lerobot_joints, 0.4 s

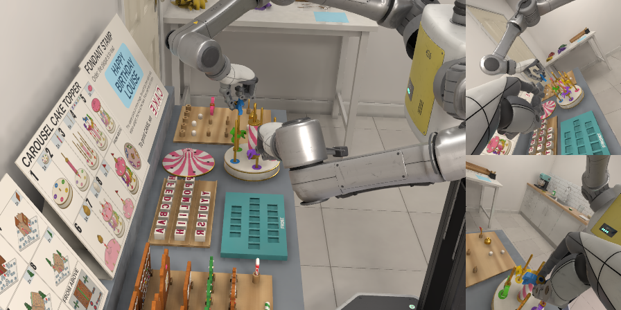R joints 110 17 -119 55 -44 114 14, 573 -38 1115, -3 -23 -97, -84 -52 15, 3, tips 16 35 135, 17 63 136, 7 47 73, -10 45 64. L joints 89 101 -111 115 -12 42 82, 488 300 1138, 9 -33 -94, -25 91 -34, 0, tips 27 -85 102, 31 -119 131, 5 -44 70, -10 -41 63. Torso joints 788. Base. Camera 560 1314 1768, 1 -86 -51, -100 -3 3
{"right_j1.pos": 109.5, "right_j2.pos": 17.0, "right_j3.pos": -119.1, "right_j4.pos": 54.7, "right_j5.pos": -44.5, "right_j6.pos": 113.6, "right_j7.pos": 14.2, "right_grip.pos": 3, "right_thumb_x.pos": 16.0, "right_thumb_y.pos": 35.5, "right_thumb_z.pos": 134.5, "right_index_x.pos": 17.0, "right_index_y.pos": 62.8, "right_index_z.pos": 135.8, "right_middle_x.pos": 6.7, "right_middle_y.pos": 47.4, "right_middle_z.pos": 72.7, "right_ring_x.pos": -10.4, "right_ring_y.pos": 45.0, "right_ring_z.pos": 64.5, "left_j1.pos": 88.7, "left_j2.pos": 101.2, "left_j3.pos": -111.2, "left_j4.pos": 114.9, "left_j5.pos": -12.2, "left_j6.pos": 41.6, "left_j7.pos": 82.3, "left_grip.pos": 0, "left_thumb_x.pos": 27.2, "left_thumb_y.pos": -85.2, "left_thumb_z.pos": 102.2, "left_index_x.pos": 31.1, "left_index_y.pos": -118.8, "left_index_z.pos": 131.1, "left_middle_x.pos": 5.3, "left_middle_y.pos": -43.6, "left_middle_z.pos": 70.3, "left_ring_x.pos": -10.5, "left_ring_y.pos": -41.0, "left_ring_z.pos": 63.3, "t1.pos": 788.4, "forward.pos": 0.0, "left.pos": 0.0, "turn_left.pos": 0.0}

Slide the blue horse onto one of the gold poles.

{"right_j1.pos": 106.4, "right_j2.pos": 15.7, "right_j3.pos": -119.5, "right_j4.pos": 54.9, "right_j5.pos": -46.1, "right_j6.pos": 110.2, "right_j7.pos": 14.8, "right_grip.pos": 0, "right_thumb_x.pos": 17.0, "right_thumb_y.pos": 44.1, "right_thumb_z.pos": 132.6, "right_index_x.pos": 17.9, "right_index_y.pos": 55.3, "right_index_z.pos": 134.1, "right_middle_x.pos": 6.6, "right_middle_y.pos": 47.2, "right_middle_z.pos": 72.4, "right_ring_x.pos": -10.4, "right_ring_y.pos": 45.0, "right_ring_z.pos": 64.4, "left_j1.pos": 88.8, "left_j2.pos": 101.3, "left_j3.pos": -111.2, "left_j4.pos": 115.0, "left_j5.pos": -12.2, "left_j6.pos": 41.6, "left_j7.pos": 82.3, "left_grip.pos": 0, "left_thumb_x.pos": 27.3, "left_thumb_y.pos": -85.0, "left_thumb_z.pos": 102.5, "left_index_x.pos": 31.1, "left_index_y.pos": -118.7, "left_index_z.pos": 131.2, "left_middle_x.pos": 5.5, "left_middle_y.pos": -43.5, "left_middle_z.pos": 69.8, "left_ring_x.pos": -10.5, "left_ring_y.pos": -41.0, "left_ring_z.pos": 63.3, "t1.pos": 788.4, "forward.pos": 0.0, "left.pos": 0.0, "turn_left.pos": 0.0}
